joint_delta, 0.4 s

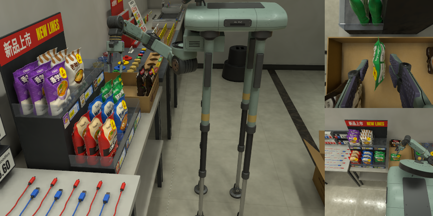R joints 56 93 -55 120 -61 99 -18, 587 82 1006, 0 34 -94, 100 0 0, 46. Torso joints 600. Base. Camera 122 1597 1568, 13 -88 -46, -99 -13 -3

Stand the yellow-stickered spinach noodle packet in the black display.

R515461457540455476495500 B500500500
